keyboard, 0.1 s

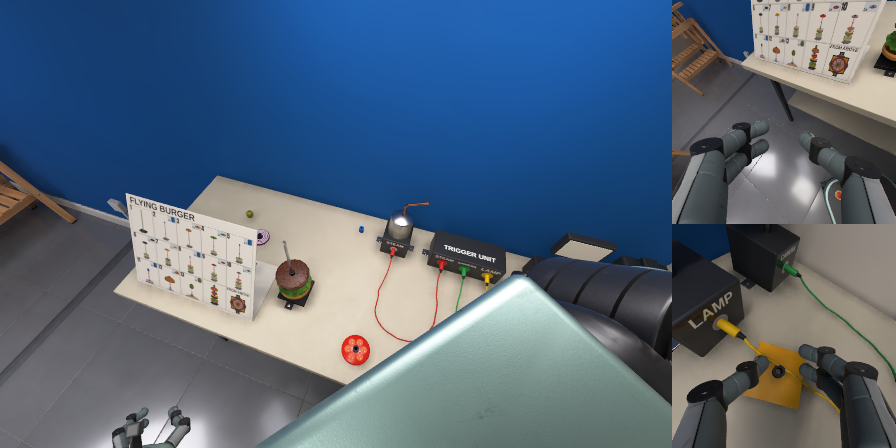R 598 778 273, 70 72 -3, 22 -26 -94, 32, tips 0 -25 146, 12 24 146, -12 24 147. L -343 653 39, -36 68 63, 93 27 24, 32, tips 0 25 146, 12 -24 147, -12 -24 147. Base. Head -30 52. Camera 1700, 0 79 62, 100 0 0

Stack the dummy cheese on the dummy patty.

R> s1 q1
